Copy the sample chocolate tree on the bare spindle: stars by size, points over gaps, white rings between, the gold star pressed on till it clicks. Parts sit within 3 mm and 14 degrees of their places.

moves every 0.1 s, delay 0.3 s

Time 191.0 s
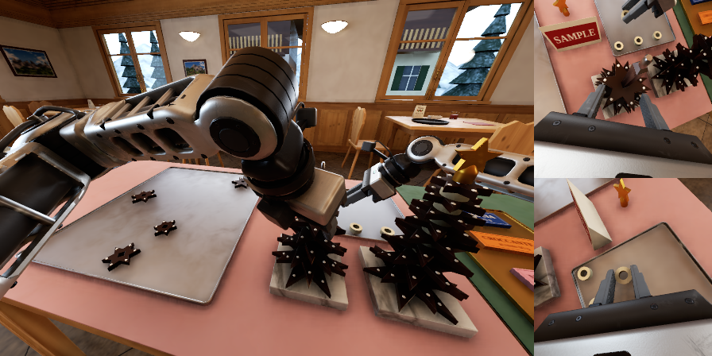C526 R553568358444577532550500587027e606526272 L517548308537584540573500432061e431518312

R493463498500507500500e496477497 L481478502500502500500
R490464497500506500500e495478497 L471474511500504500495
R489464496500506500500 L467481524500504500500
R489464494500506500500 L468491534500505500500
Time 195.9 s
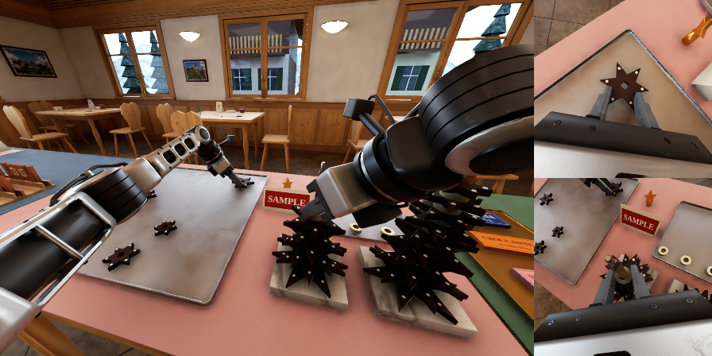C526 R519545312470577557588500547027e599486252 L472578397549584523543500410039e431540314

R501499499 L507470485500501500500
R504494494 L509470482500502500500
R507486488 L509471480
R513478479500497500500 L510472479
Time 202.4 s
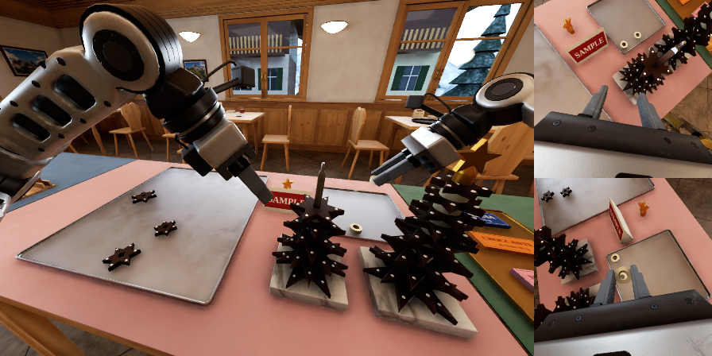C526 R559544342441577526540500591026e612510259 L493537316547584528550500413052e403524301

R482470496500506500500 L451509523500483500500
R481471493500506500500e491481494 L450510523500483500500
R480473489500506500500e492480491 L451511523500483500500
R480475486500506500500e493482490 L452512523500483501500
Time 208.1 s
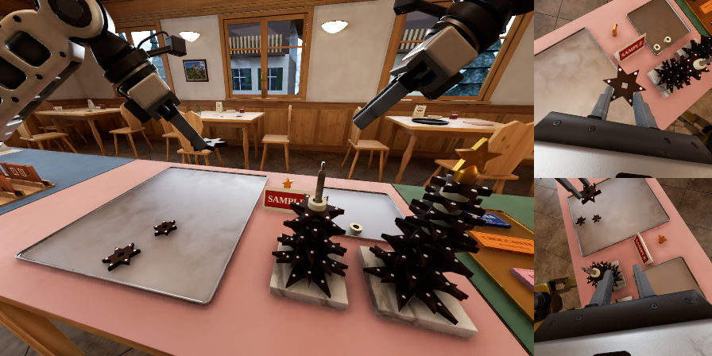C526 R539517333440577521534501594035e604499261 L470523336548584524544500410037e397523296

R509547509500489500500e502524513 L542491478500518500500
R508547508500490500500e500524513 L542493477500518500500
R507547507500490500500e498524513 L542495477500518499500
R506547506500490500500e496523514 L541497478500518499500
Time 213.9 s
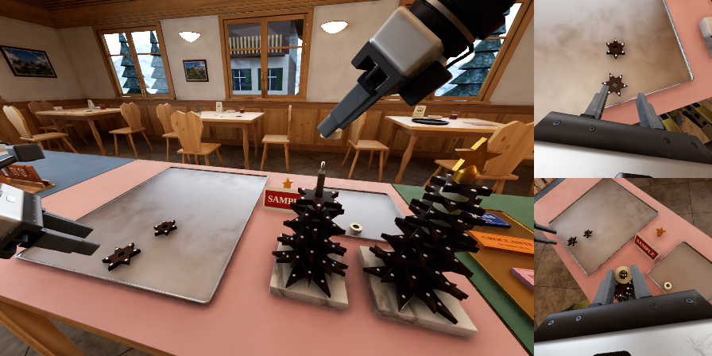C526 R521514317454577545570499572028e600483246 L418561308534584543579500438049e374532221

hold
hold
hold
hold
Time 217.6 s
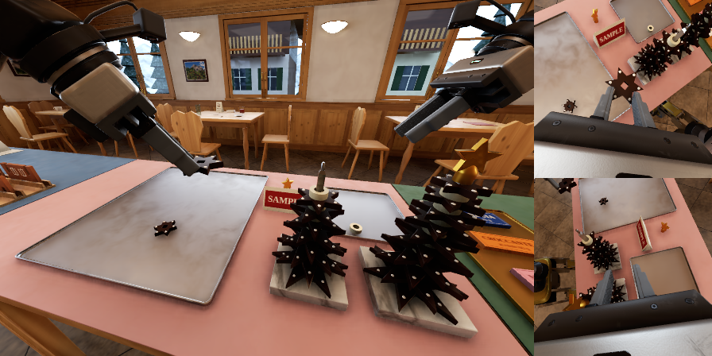C526 R558519329437576512519501598035e610503256 L473523311546584529553501415032e391525290

R509549515500485500500e487522524 L545489498500507499500
R507550513501485500500e485521523 L545493498501508499500
R504550510501485500500e484523523 L544498498501508499500
R499548507500487499500e485523520 L540503499500507500500
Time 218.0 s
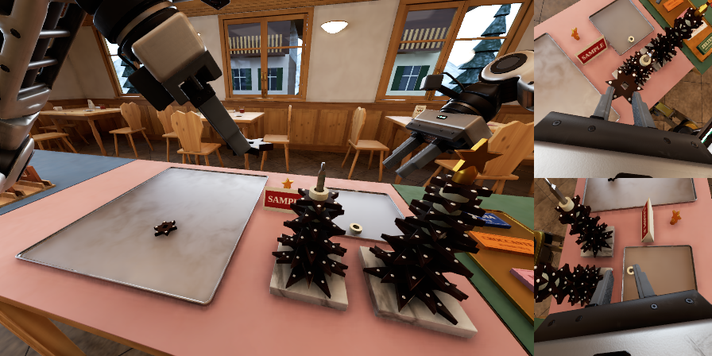C526 R565542338436576495494501600035e605515270 L495516310549584522541500409032e412515304

R495542504500488499500e485519516 L534505498500505500500
R493530501500492500500 L524505498500503499500
R493518499500496500500 L515505499500502499500
R496508499 L507503500
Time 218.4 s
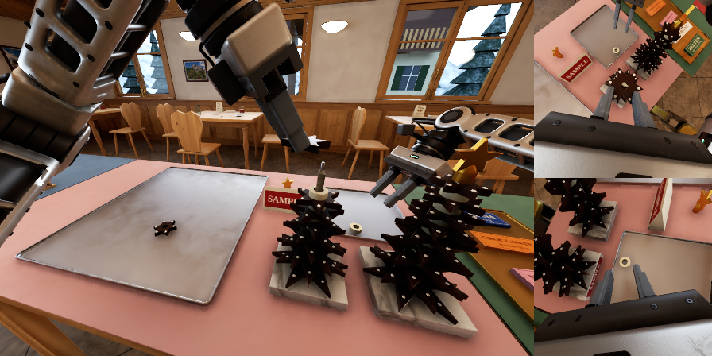C526 R565563341438576482473500596035e598524279 L512516310551584517532500405032e426512309

L503501500
R500500500
hold
hold
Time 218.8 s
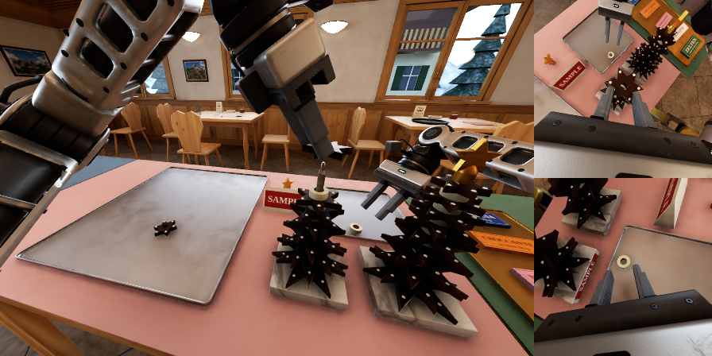C526 R563568341439576480469500595035e597527280 L516518310552584516530500405032e429513310

R495505498500500500497 L499505501
R490511497500500500497 L499510501
R487514497 L499512501
R487515496 L500513500
R490512497 L500513500
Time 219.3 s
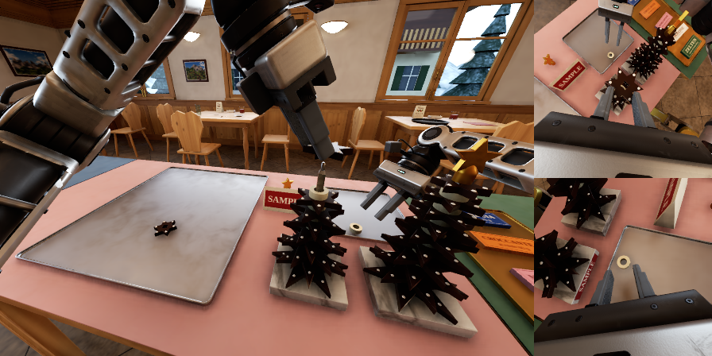C526 R562570340439576480469500595032e598528279 L516519310552584516530500405032e429514310

R493508498 L500513500
R495506499 L499516500
R496505499 L500519500
R496505499 L501516500e495506500
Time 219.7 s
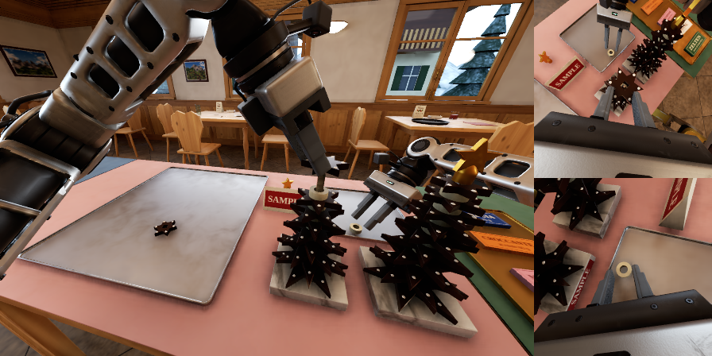C526 R557575339439576480469500595032e600530278 L516525310552584516530500405032e427517311

R496504499 L500510500
R498503499 L501505500
L501502500
hold
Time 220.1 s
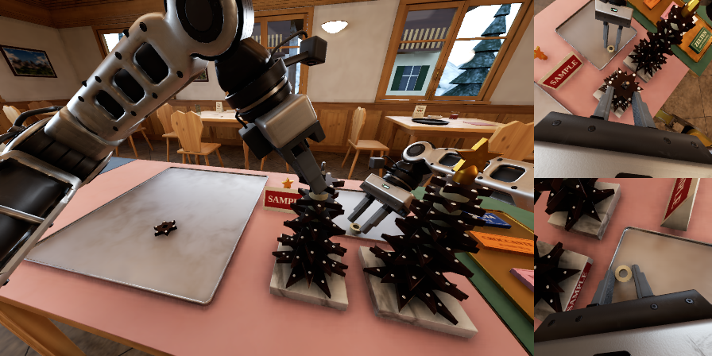C526 R555578338439576480469500595032e600530278 L516532310552584517530500405032e425520311

R501501500500500500468 L500501500500500500518
hold
R500500500
hold
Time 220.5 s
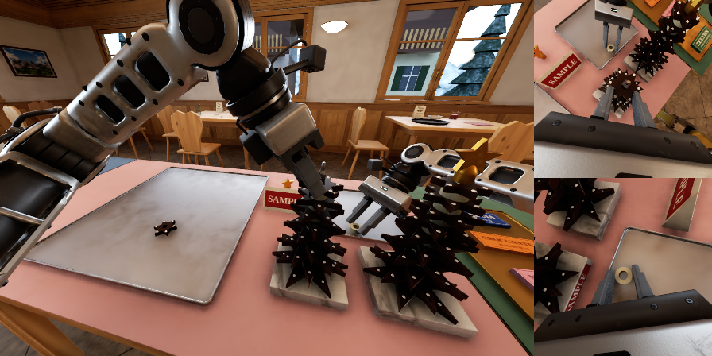C526 R554578338439576480469500595032e600531278 L516532310552584517530500405032e425520311

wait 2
R500499500 L500499500
R500493500 L495493500
R499485500500501500500 L488486499500501500500
R498475501500506500500e505485493 L476480503500504500500
R497466502500511500500e508479490 L465479509500507500494
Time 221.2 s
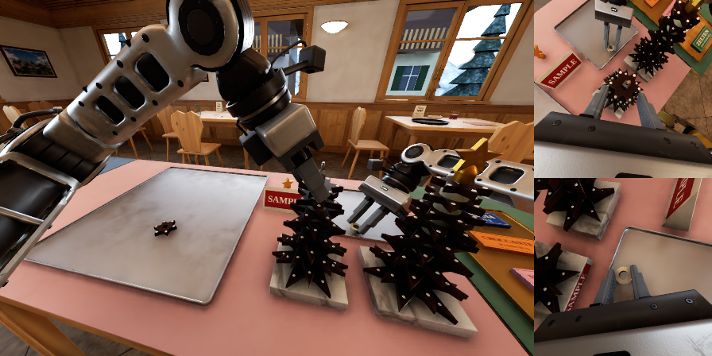C526 R554578338439577480469500595026e600531278 L516532310552584517530500405050e425521311

R495460503500513500500e508478488 L458485515500508500500
R493458503500515500500 L456495519500509500500
R491457503500515500500 L455503522500511500500
R491457503500515500500 L455509523500511501500
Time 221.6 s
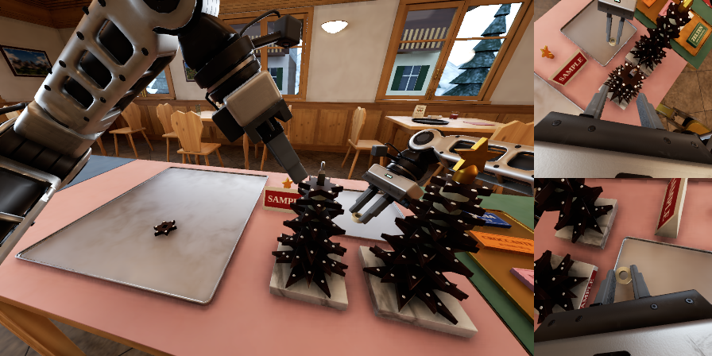C526 R553565339437577487480500598026e603522274 L504524312553584513523500403044e415521307

R489457502500515500500e501477489 L456513523500510501500
R488458501500515500500e500475487 L458515523500510500500
R486459499500515500500e498476490 L458517522500510500500
R485460498500515500500e498477488 L457519521500510501500
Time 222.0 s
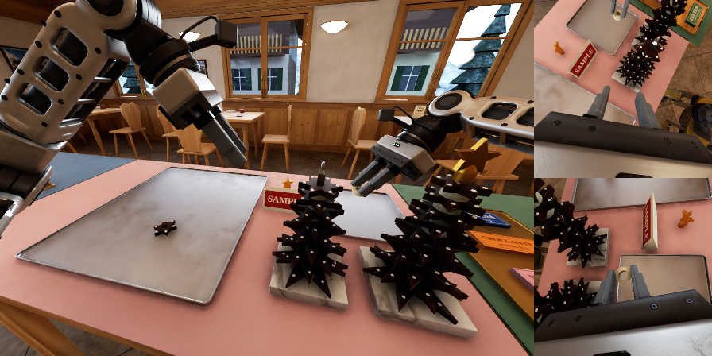C526 R550546340436577502504500600026e605513269 L484526322554584504507500400044e402529301

R484461495500515501500e497477487 L458521520500510501500
R482463491500515501500 L458523519501511500500
R480467486500516500500 L458524518501511500500
R479470481500516500500 L458524517500510501500
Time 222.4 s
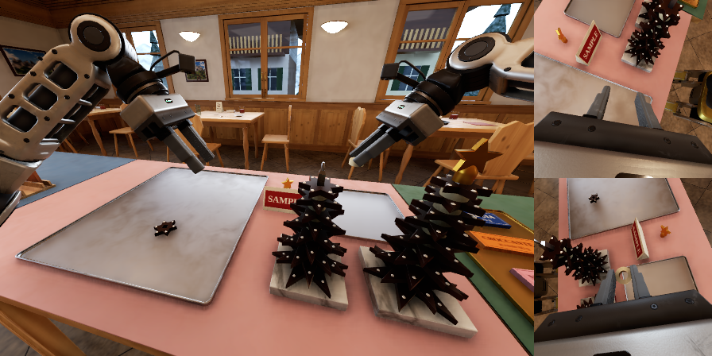C526 R543528339438577517527500596026e604502264 L465534331554584495492500400044e395535295

R478478475500515500500 L459526516500510501500e492500492
R478488470500515500500 L459528515501510501500e492499491
R477497467500515500500e499479472 L459529512501510500500e495501494
R477504468500515500500e496479473 L461531510500510500500e496502496
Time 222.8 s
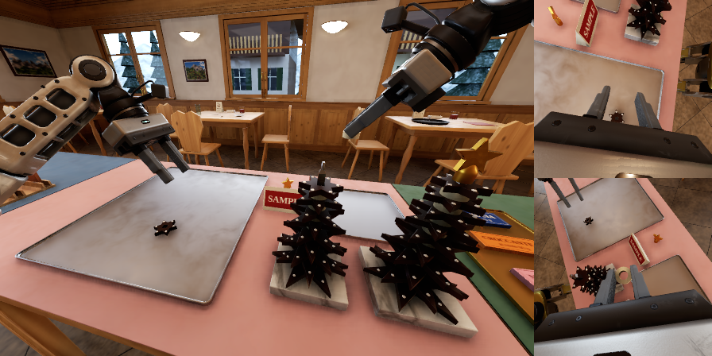C526 R534514332444577531549500587026e603492256 L446544339553584486476500403044e391538291

R480508472499513500500e494482478 L467533506500510501500e497501496
R482509478499510500500e494488487 L474531503501508501500e497503496
R487508485500507500500e496495496 L486524501501505501500
R490505491e499499501 L497517499
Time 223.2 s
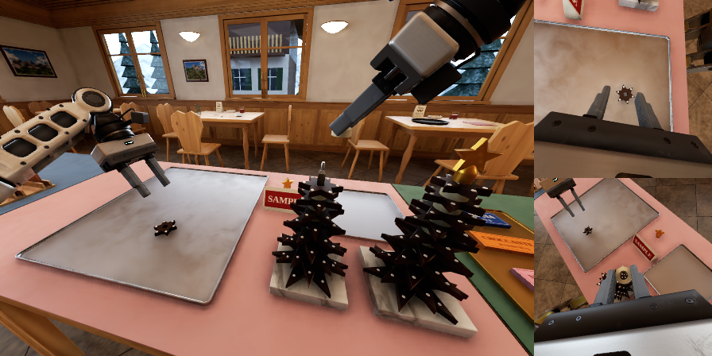C526 R524514318453577544567499574026e602484244 L429558343551584478461500408044e389539289

R495502496 L501509499500501500500
hold
hold
R500500500
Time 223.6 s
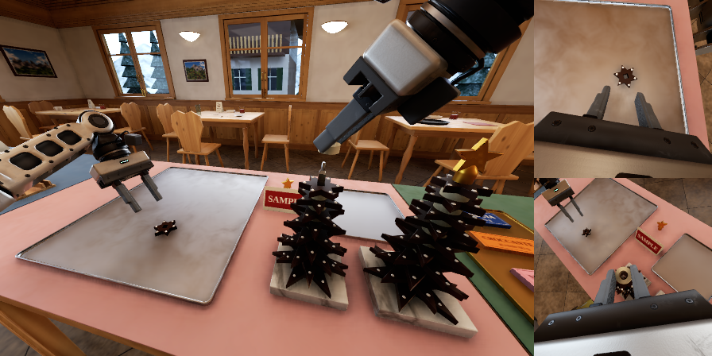C526 R519517312457577547573499568026e600482243 L424567343548584476455500411044e388540288

hold
hold
R499506500 L504507497
R499512500 L509514493
R499515500 L512521491500499500500
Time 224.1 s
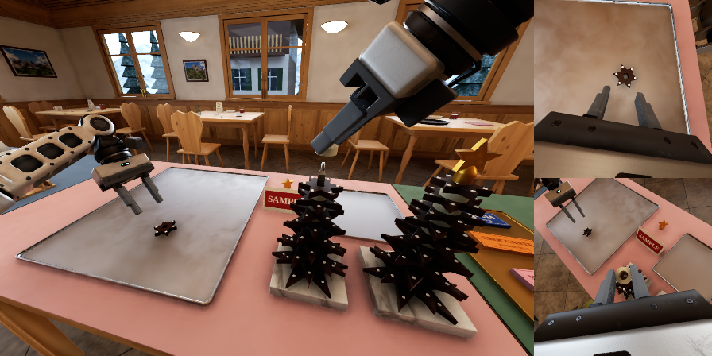C526 R519517312456577547573500568026e601482243 L424568343549584475455500411044e388540288

R500515500 L514523491
R500515500 L512519493
R501516500 L508512496
R501514500 L503506498
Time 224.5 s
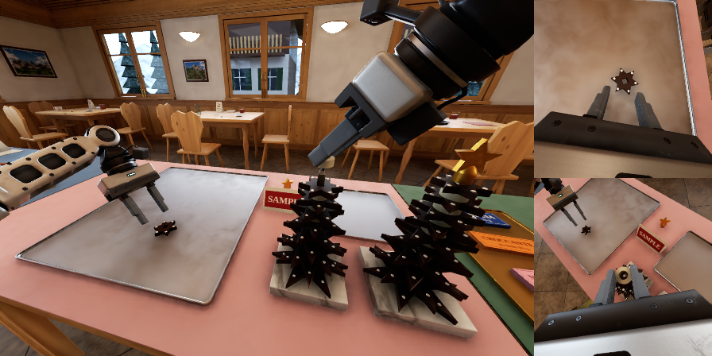C526 R518522312456577547573500568026e601483244 L428574340549584476455500411044e386542285

R500511500e499500499
R500506500 L500500500
hold
R500500500
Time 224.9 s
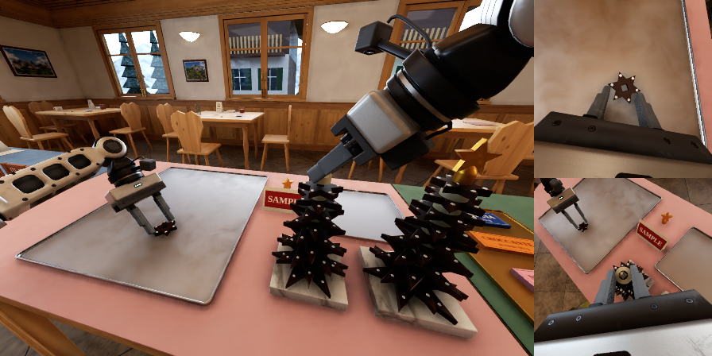C526 R519528312456577547573500568026e602484245 L431579339549584476456500410044e385544283

L500500500500500500460
L500500500500500500460
L500500500500500500460
L500501500500500500490
R500500500500501500514 L500501500500500500490
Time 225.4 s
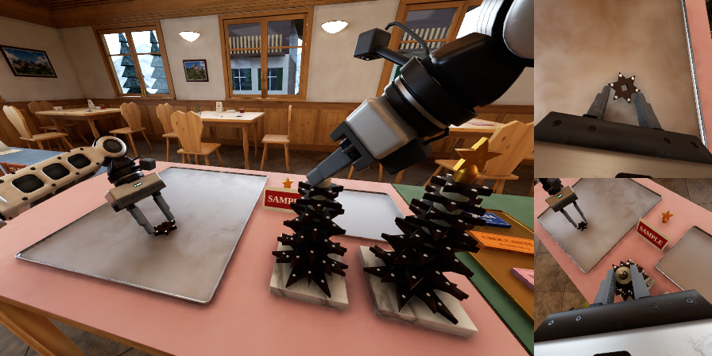C526 R519529312456577547573500568026e602484245 L431579339549584476455500410029e385544283

R500500500500501500512 L500501500500500501490
hold
hold
L501496500
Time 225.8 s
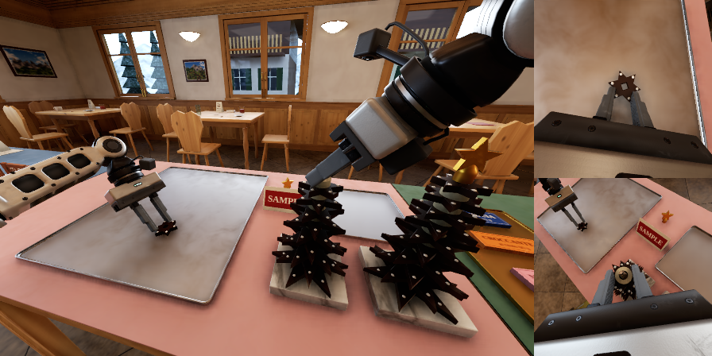C526 R519529312457577548574500568040e601484244 L431579339549584476456500410028e385544284

L501487500500499500500
R502497498 L505474499500495500500
R505492495 L510462497500489500500
R510483491 L517456495500485499500
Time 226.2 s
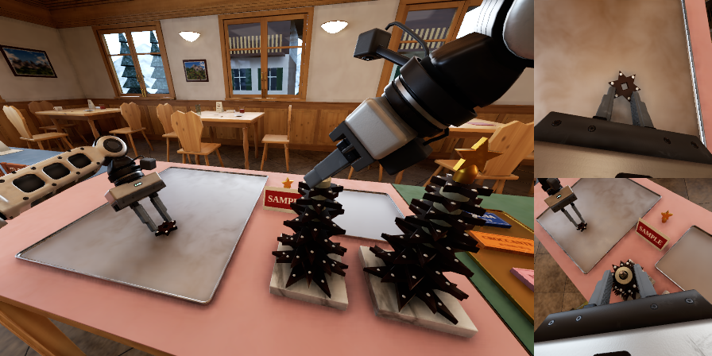C526 R519529312457577548574500567038e601484244 L431577339548584476456500410028e385543284

R516475487 L524456492500484499500e496487496
R522469489 L529458490500484500500
R526467494e515513491 L533461489500483500500
R529471505 L536465488500483499500
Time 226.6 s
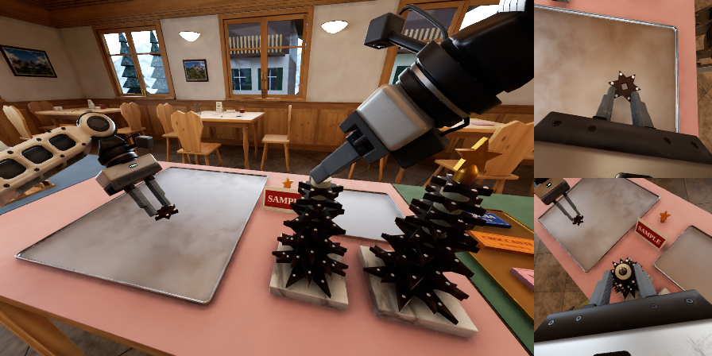C526 R522524309457577548574499567038e605485240 L437561337552584485472500404028e384539282

R531478519 L539468487499484499500
R531483528 L540470486499484499500
R530488533 L541472486500483500500
R528489531500500500500 L542474485500483500500e514484516
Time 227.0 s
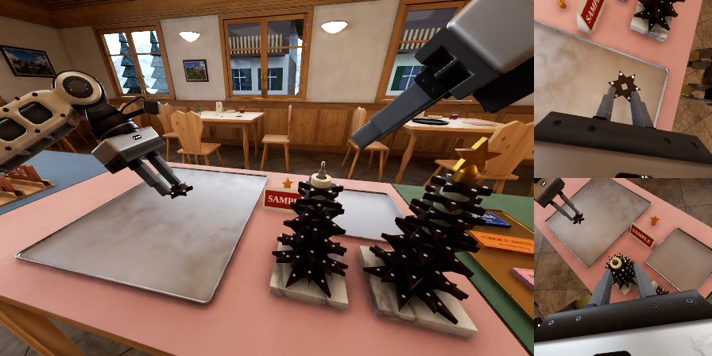C526 R532511308457577548574500567038e610489238 L449546333554584497494501400028e384536283

R526487525 L542475485500483499500
R520488517 L543477484500483499500
R513491510 L544479484499483499500
R508494504500500500500 L544480484499483500500
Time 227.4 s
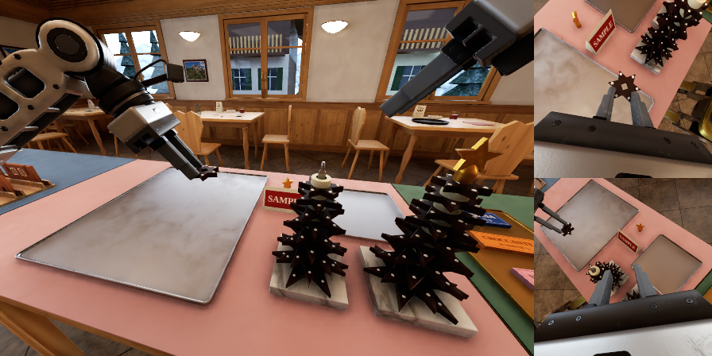C526 R547505322456577547573500568038e610492244 L470533326552584513523501403028e392529292

R504497501 L544482483500483500500
L545483482500483499500e539466513
L545485483500483499500
L543489483500484499500
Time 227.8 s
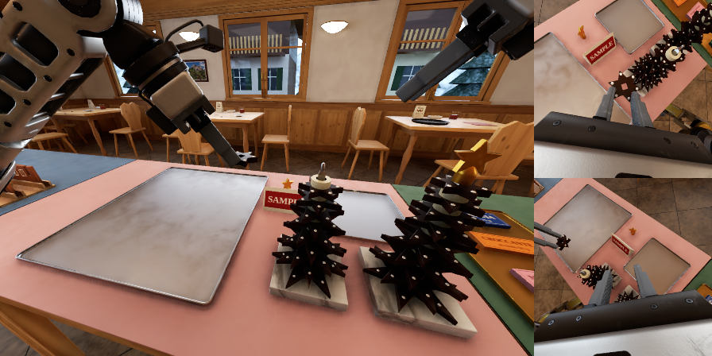C526 R552501326456577547573500568038e609492245 L489523319547584526547501412028e407517302

L540494484500485500500
L532497488500489500500
L522500492500494499500
L512502495
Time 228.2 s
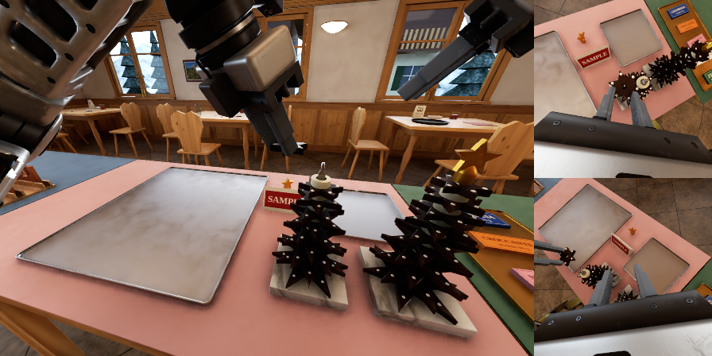C526 R552501326456577547573500568038e609492245 L507518313541584536565501424028e422506305

hold
L501501500500500500500
L500500500
L500500500
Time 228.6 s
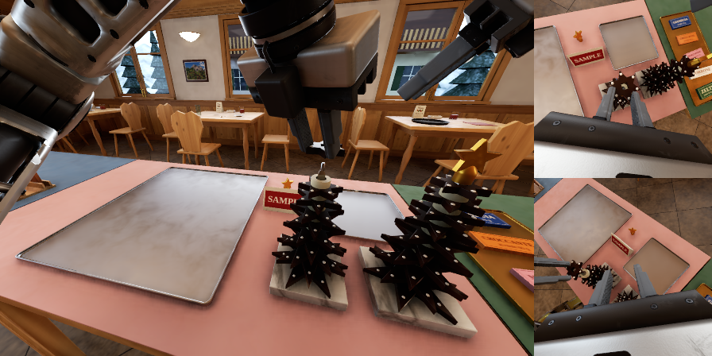C526 R552501326456577547573500568038e609492245 L518518309537584540573500432028e434500305

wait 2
L499505500500499500500
L499510500
L500512501
L500512500
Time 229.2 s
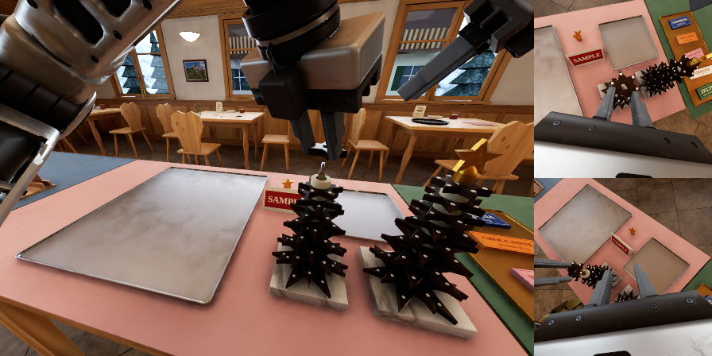C526 R552501326456577547573500568038e609492245 L518518309537584540574500432028e434500305

L500512500
L500512500
L500510500
L499508500
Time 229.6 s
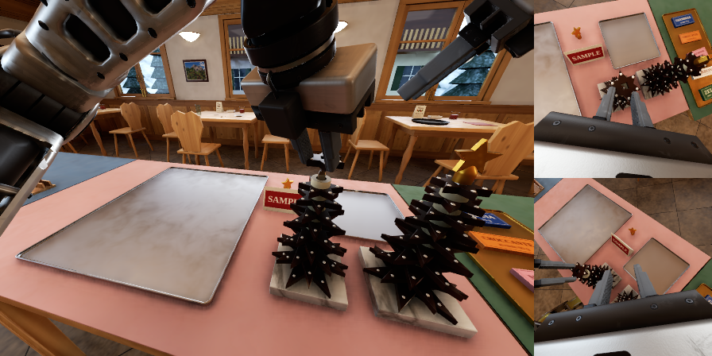C526 R552501326456577547573500568038e609492245 L517523309536584541574500433028e433503306

R500500501 L500506501
L500502501500500500518
hold
R500500500
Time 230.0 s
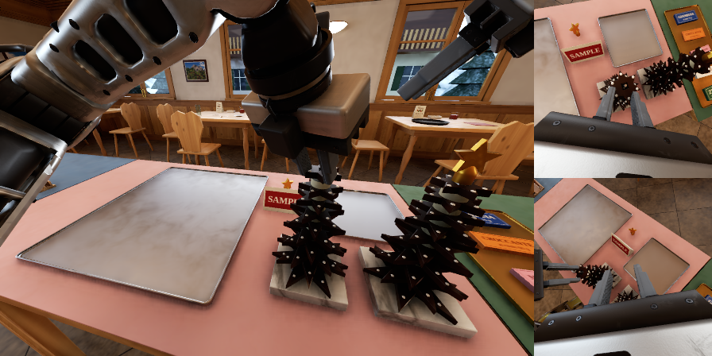C526 R552501326456577547573500568038e609492245 L517527309536584541574500433028e432504307

hold
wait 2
L500498499
L497492497e497493496
L493485497
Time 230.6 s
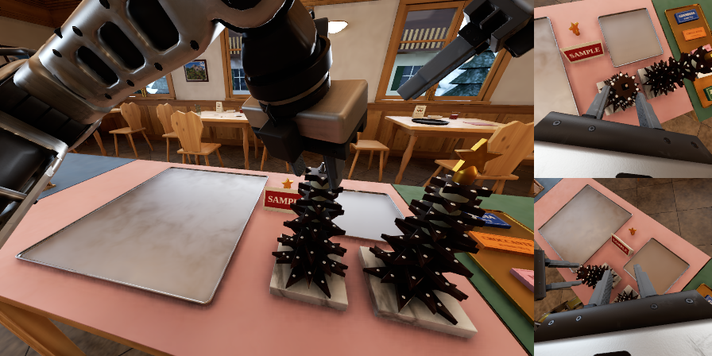C526 R552501326456577547573500568038e609492245 L517528309536584541574500433046e432504307

L487479507500502500500
L484477520499505501486
L486486535499507501500
L490499544499508500500
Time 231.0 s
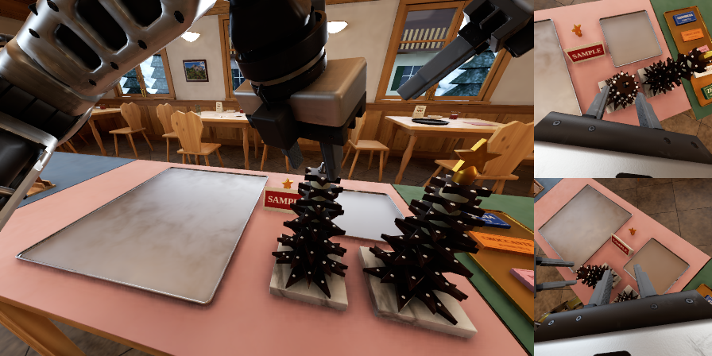C526 R552501326456577547573500568038e609492245 L514522309537584540573501432046e429502306

L493509548500508500500
L494514548500508501500
L496518546500508501500
L497521546500508501500
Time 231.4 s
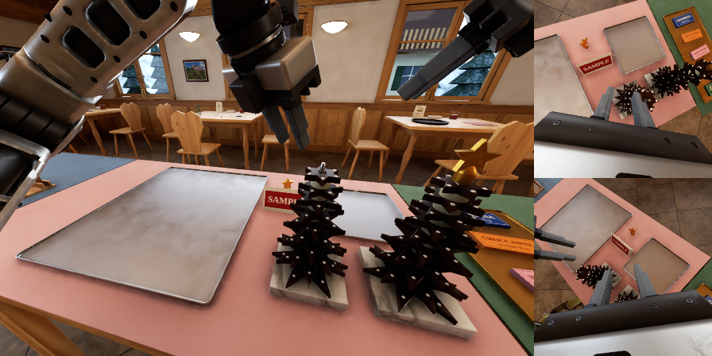C526 R552501326456577547573500568038e609492245 L509519324540585535566500425032e425507306

L498523545500508500500e502515505
Re498497497 L499525543500508500500
L499527542501508501500
L500528541501508501500
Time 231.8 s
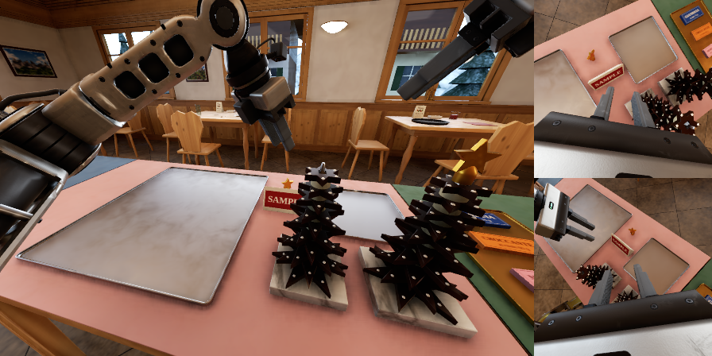C526 R552501326456577547573500568038e609492245 L507529347544585528555500416032e425517310

L501530540500508500500
L502532539500508500500
L502533538500508501500
L503534535500508501500
